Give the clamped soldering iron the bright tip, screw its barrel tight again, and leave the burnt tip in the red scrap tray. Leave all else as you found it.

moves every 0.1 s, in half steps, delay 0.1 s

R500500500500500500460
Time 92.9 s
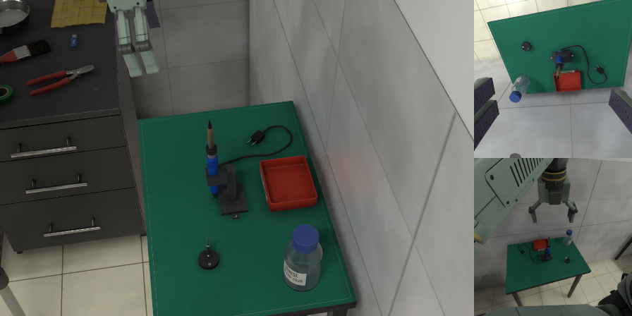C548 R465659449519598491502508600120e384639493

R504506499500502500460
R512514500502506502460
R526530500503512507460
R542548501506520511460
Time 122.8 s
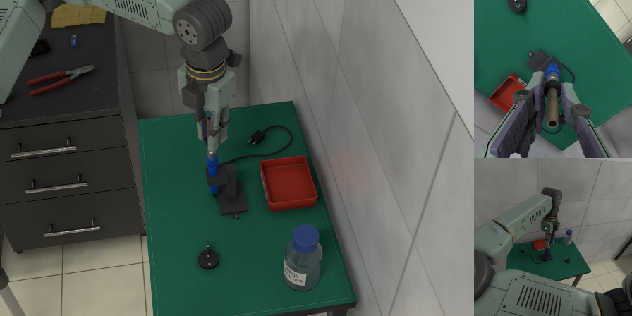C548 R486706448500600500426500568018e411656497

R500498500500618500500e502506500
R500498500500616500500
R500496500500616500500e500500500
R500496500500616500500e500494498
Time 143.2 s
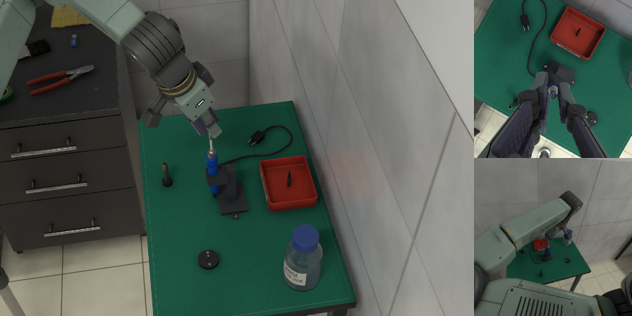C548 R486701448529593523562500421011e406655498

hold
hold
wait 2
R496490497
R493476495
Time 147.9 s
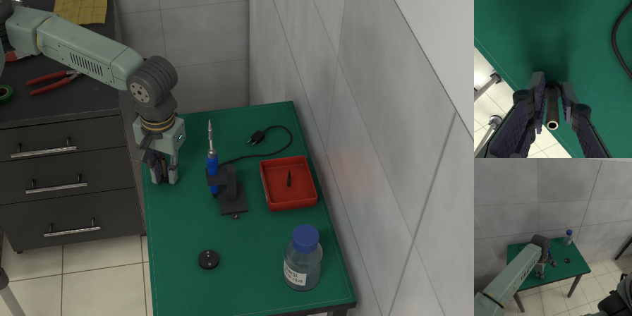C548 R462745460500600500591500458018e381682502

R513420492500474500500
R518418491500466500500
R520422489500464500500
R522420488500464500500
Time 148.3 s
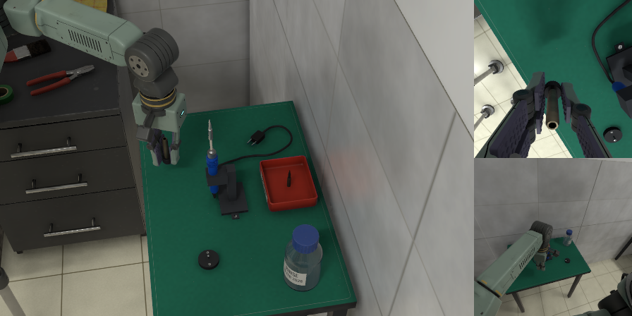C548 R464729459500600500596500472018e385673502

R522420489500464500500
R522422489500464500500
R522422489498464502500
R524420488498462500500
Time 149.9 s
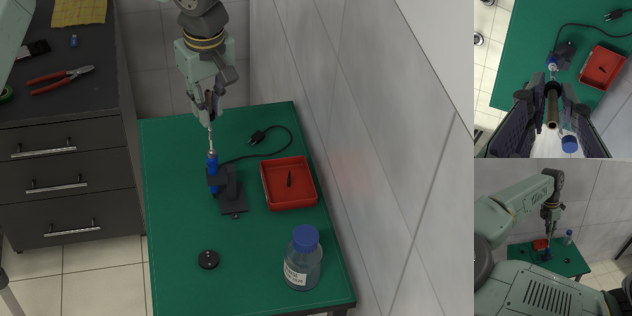C548 R487691448500600500586500551018e410644493

hold
R500500500500454500500
R500502500500408500500e498492498
R500504500500384500500e496492497
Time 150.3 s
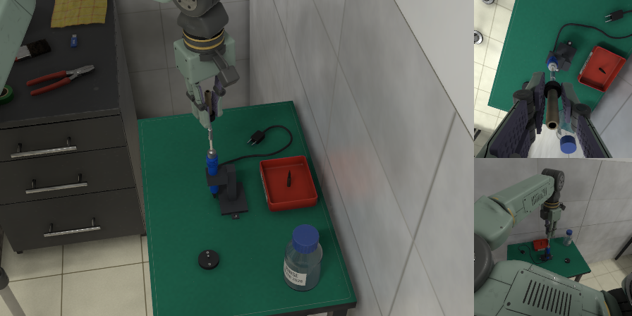C548 R487691448500600500580500559018e409642493

R500506500500384500500e500504502
R500504500500380500500e498500500
R500502500500384500500e502506502
R500504500500384500500e498498500
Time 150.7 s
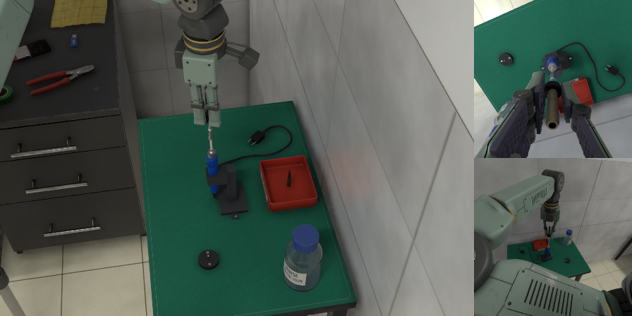C548 R487692448500600500510500599018e409642493

R500504500500382500500e500502502
R500504500500382500500e502506502
R500504500500382500500e500502502
R500504500500384500500e500502500
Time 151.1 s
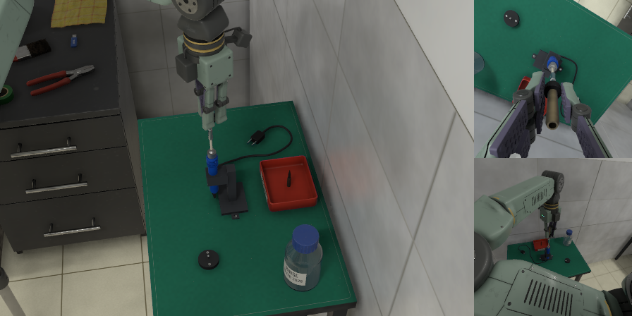C548 R487693448500600500434500575018e409643493

R500502500500382500500e498498500
R500504500500382500500e501510504
R500504500500388500500e500500500
R500508498500424500500
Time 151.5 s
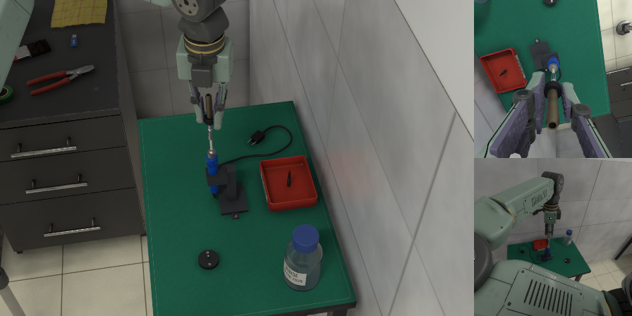C548 R487694448500600500400500502018e409643493

R500510500500462500500
R500518500500480500500
R500530500500478500500
R500538500500472500500
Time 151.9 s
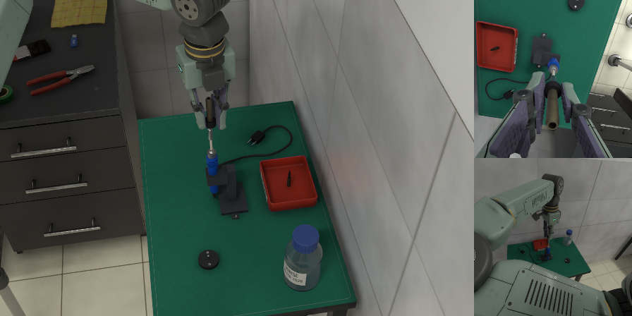C548 R487696448500600500406500465018e409642493

R498542500500466500500
R498542500500468500500
R500540500500472498500
R500526500500480498500
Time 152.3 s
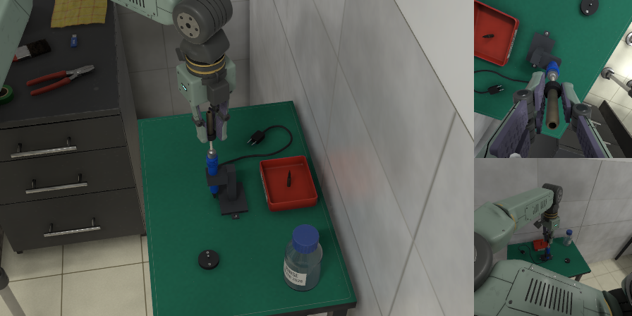C548 R486704448500600500416500445018e408643493

R500518500500486500500
R500516500
R500518500
R500516500
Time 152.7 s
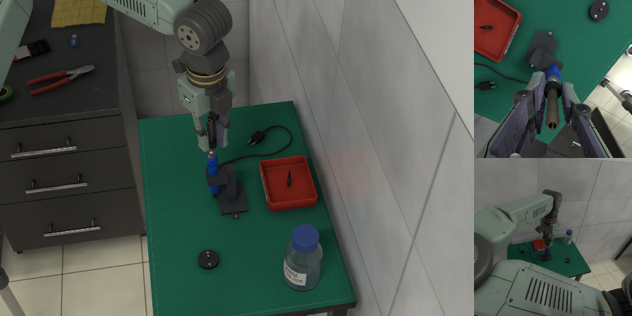C548 R486709448500600500423500436018e409643493

R500514500e501514506
hold
hold
hold
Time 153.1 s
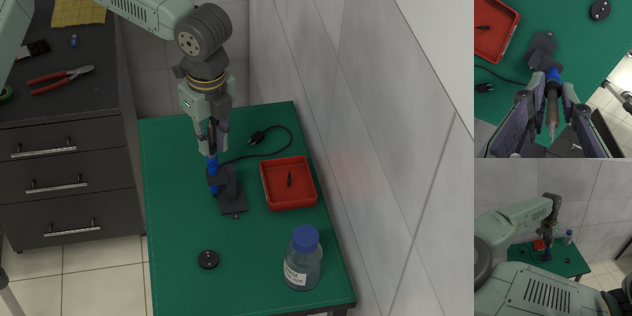C548 R486712448500600500423500437018e409645494

hold
hold
R500504500500546500500
R500504500500592500500
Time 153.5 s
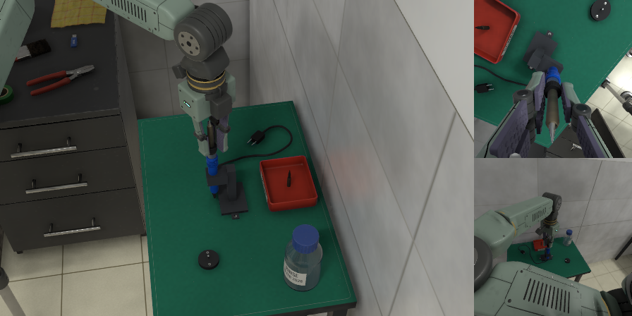C548 R486712448500600500423500437018e409645494

R500504500500618500500
R500504500500618500500
R502504500500620500500
R502504500500622500500e511546510
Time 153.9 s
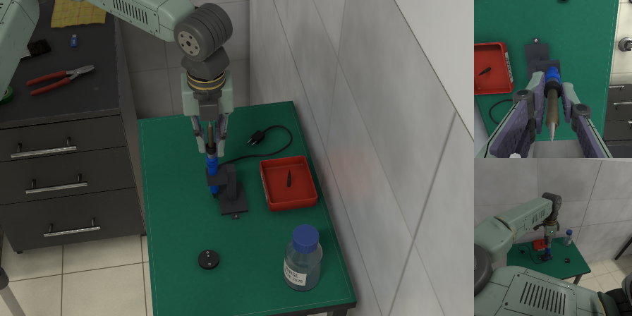C548 R486712448500600500400500502018e410651496

R502504500500622500500
R500504500500618500500
R500504500500618500500
R500504500500620500500
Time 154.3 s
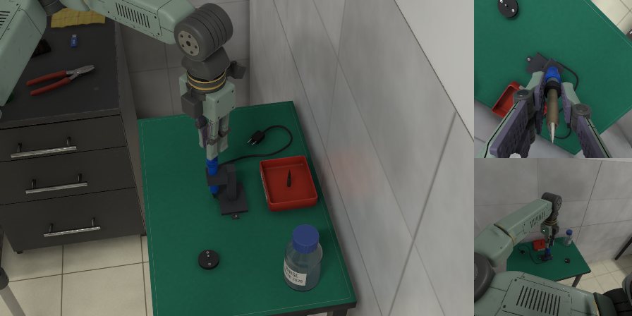C548 R486712448500600500435500576018e412659497

R502504500500622500500
R500504500500620500500
R500504500500620500500e500502500
R500504500500620500500
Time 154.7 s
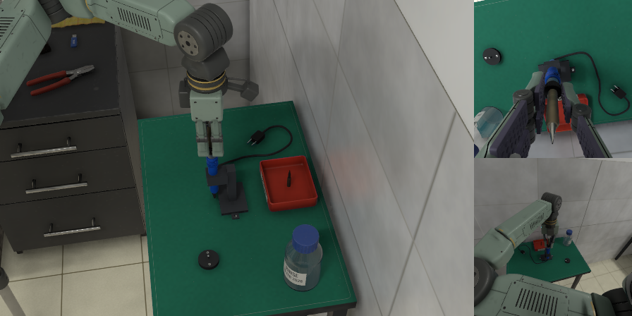C548 R486712448500600500513500599018e413664498

R500504500500622500500
R500504500500622500500e504514501
R500504500500620500500e496488499
R500504500500620500500
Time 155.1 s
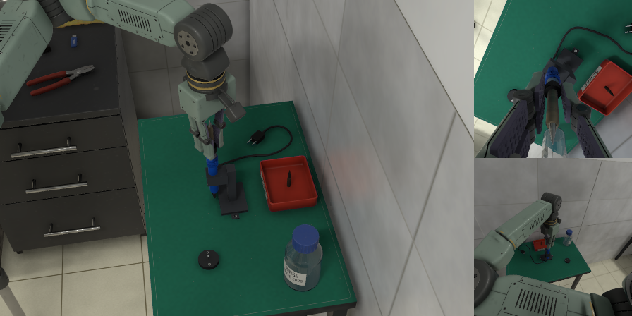C548 R486712448500600500582500557018e413666498

R500504500500620500500
R500502500500620500500e500500500
R500502500500620500500e498486498
R500502500500620500500
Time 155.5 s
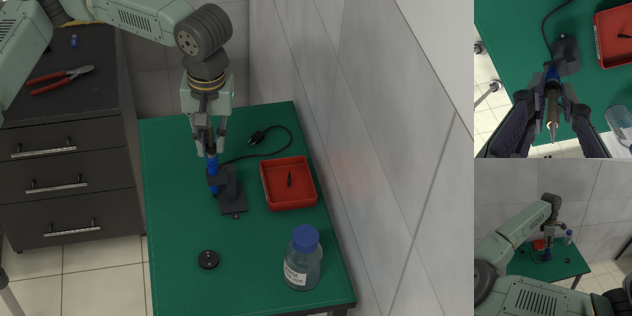C548 R487712448500600500598500478018e413665498

R500502500500620500500e502508500
R500502500500620500500e498494500
R500502500500618500500
R500502500500618500500
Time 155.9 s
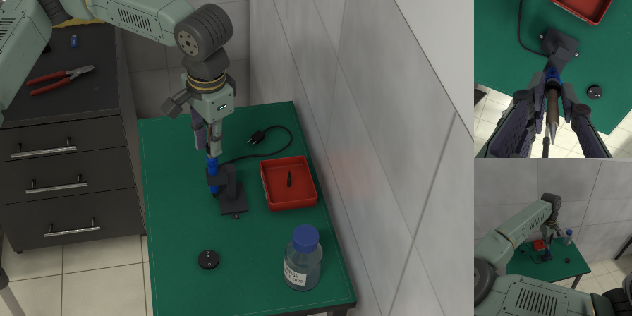C548 R487712448500600500548500412018e413664498

R500502502500618500500
R500502502500610500500
R500502502500572500500
R500502502500530500500
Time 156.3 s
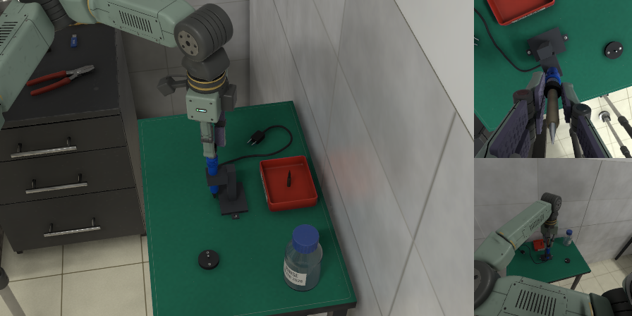C548 R486712448500600500469500405018e414668498

hold
hold
R500502502500498500510
R500502502500494500508
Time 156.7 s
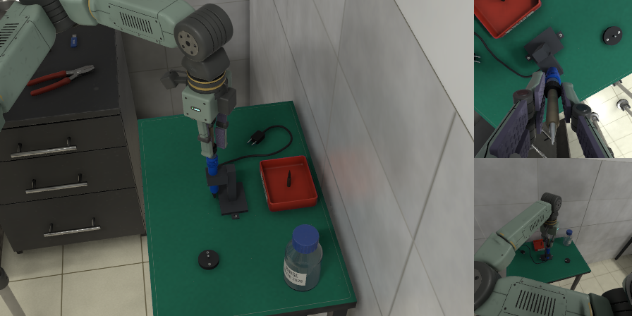C548 R486712448500600500456500410018e414669498

R500502502500478500500
R500500500500458500500
R500500500500426500500
R500500500500400500500e494470497
